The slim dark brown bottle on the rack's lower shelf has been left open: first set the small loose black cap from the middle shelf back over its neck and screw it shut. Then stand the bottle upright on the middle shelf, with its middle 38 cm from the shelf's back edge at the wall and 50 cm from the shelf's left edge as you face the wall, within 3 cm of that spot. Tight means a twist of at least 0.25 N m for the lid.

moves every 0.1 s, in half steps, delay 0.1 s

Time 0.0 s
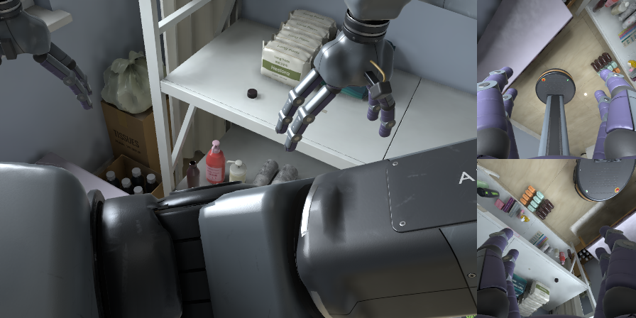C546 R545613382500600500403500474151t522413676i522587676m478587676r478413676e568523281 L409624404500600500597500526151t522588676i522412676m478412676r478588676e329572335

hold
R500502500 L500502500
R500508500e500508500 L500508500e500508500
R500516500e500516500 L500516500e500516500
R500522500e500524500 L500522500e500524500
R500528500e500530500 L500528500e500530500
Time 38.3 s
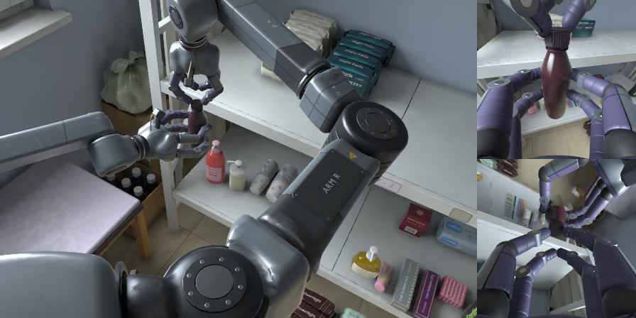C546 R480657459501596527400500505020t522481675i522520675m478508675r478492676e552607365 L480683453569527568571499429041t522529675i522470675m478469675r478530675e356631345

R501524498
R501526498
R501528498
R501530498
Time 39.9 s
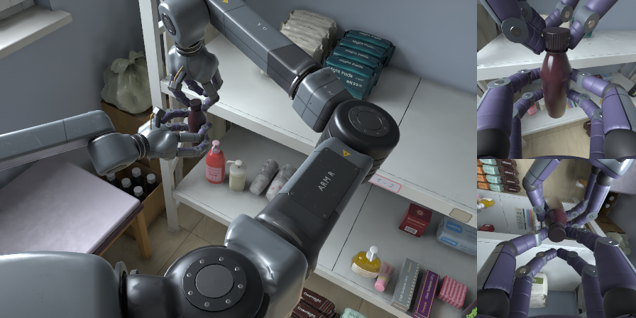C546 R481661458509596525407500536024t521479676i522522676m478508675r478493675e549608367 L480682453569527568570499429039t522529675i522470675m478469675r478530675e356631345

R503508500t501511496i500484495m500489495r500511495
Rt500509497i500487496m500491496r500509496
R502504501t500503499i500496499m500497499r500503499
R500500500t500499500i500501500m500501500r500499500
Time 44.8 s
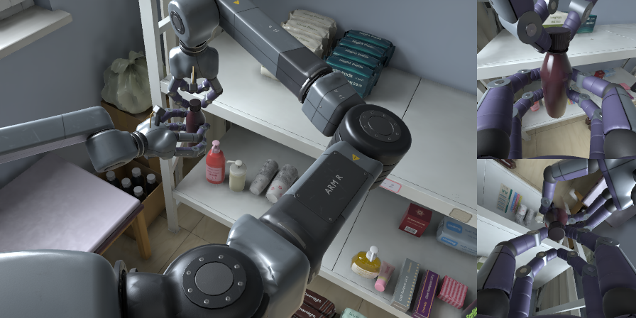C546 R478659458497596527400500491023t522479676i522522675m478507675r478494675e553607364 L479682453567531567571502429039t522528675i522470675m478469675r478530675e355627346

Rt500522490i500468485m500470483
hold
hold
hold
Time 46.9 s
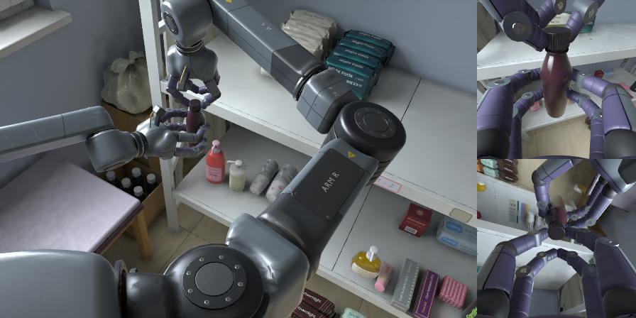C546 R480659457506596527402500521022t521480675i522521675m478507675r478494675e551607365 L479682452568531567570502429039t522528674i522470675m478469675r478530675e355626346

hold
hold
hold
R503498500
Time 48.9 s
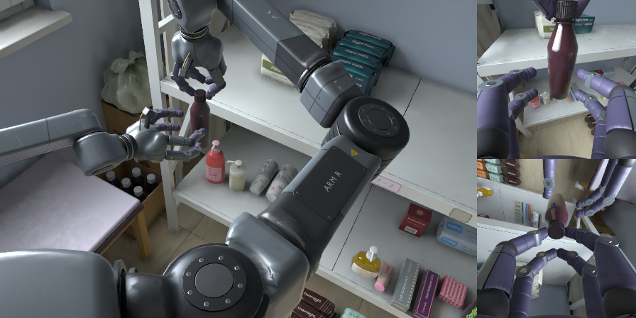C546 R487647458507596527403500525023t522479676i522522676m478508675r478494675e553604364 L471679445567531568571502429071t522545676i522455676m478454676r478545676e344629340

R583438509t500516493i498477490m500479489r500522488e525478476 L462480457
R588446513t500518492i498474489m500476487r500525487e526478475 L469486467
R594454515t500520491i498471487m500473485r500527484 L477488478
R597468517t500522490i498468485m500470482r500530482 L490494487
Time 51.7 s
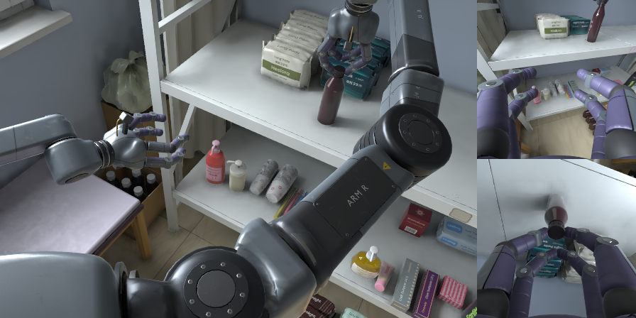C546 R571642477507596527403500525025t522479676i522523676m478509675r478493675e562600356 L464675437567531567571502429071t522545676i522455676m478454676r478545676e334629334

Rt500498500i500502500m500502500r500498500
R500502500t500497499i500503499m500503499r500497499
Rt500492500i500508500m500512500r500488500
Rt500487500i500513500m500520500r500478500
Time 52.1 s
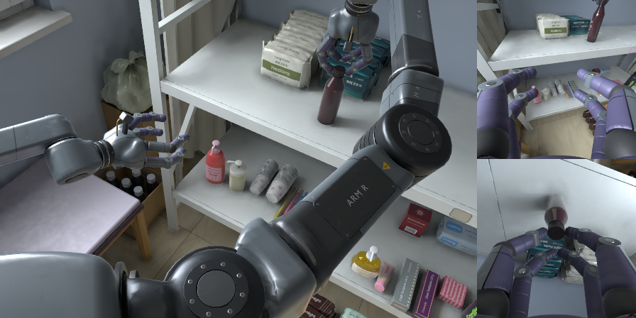C546 R571642477507596527403500525033t522474675i522526675m478513675r478489675e562600356 L464675437567531567571502429071t522545676i522455676m478454676r478545676e334629334

Rt500491500i500508501m500518501r500480501
Rt500498500i500502501
Rt500503500i500497500
R500488500i500497500
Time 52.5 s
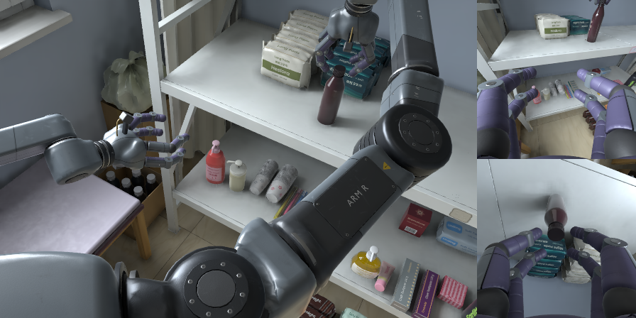C546 R571642477507596527403500525045t522468676i522532676m478531676r478469676e562600356 L464675437567531567571502429071t522545676i522455676m478454676r478545676e334629334

R498470499503500500500t500501500m500501500
R496454492507500498500t500492500i500508500m500509500r500491500
R493446480509500494500i500508500
R489452464512500494500
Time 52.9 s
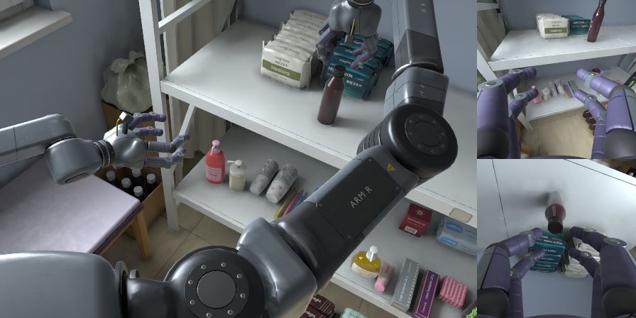C546 R570632475509594532403501525058t522461676i522538676m478538676r478462676e565599353 L464675437567531567571501429071t522545676i522455676m478454676r478545676e334629334

R481468449516500495500
R476482438519500494500
R473486433520500493500
R471486429518500493500
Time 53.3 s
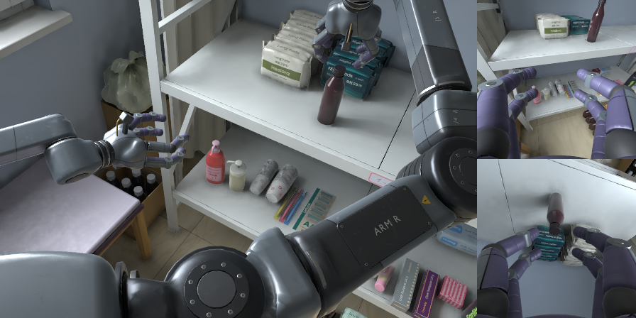C546 R566628464514588544403503526060t522461676i522539676m478539676r478460676e577600335 L464675437567531567571502429071t522545676i522455676m478454676r478545676e334629334

R474488441514500495500
R483492460510500497500
R490498480506498499500 L499500502
hold
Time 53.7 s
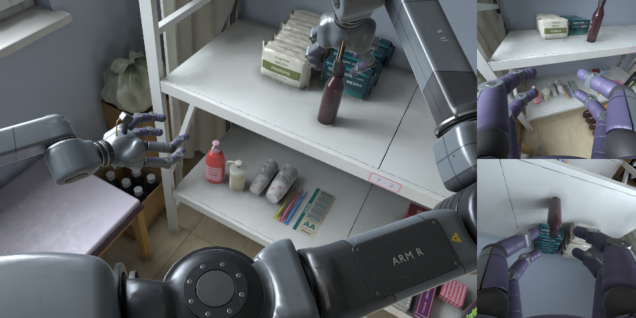C546 R562626454517583552403504526060t522461676i522539676m478540676r478460676e581601323 L463675437567531567571502429071t522545676i522455676m478454676r478545676e334629334

hold
R500500500
hold
hold
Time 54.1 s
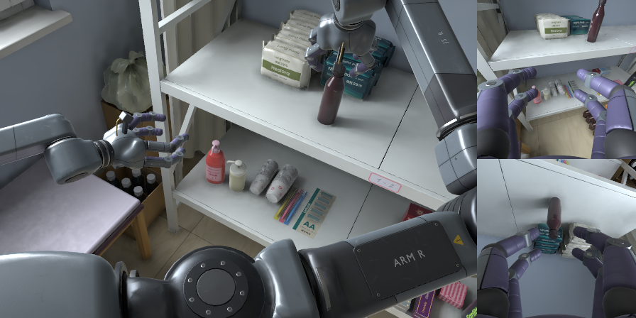C546 R562626454517584552403504525060t522461676i522539676m478540676r478460676e581601323 L463675438567531567571502429071t522545676i522455676m478454676r478545676e334629334

hold
hold
hold
hold
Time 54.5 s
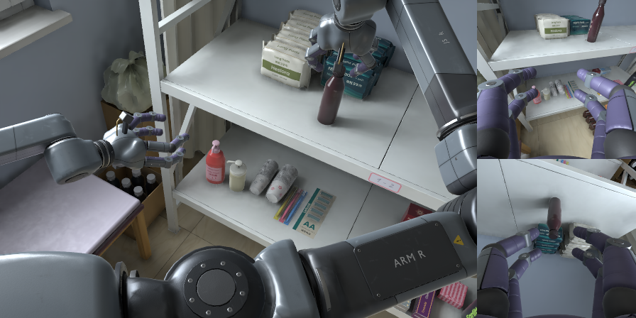C546 R562626454517584552403504525060t522461676i522539676m478540676r478460676e581601323 L464675438567531567571502429071t522545676i522455676m478454676r478545676e334629334

hold
hold
hold
hold
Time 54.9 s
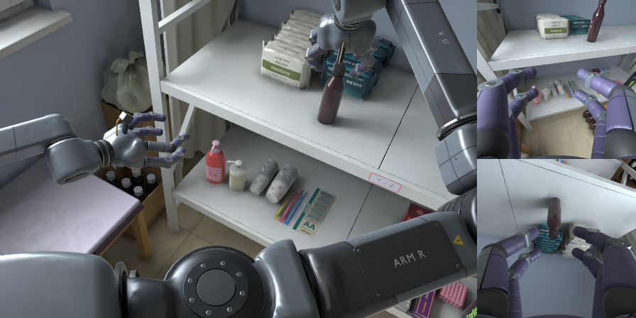C546 R562626454517584552403504525060t522461676i522539676m478540676r478460676e581601323 L464675438567531567571502429071t522545676i522455676m478454676r478545676e334629334

done
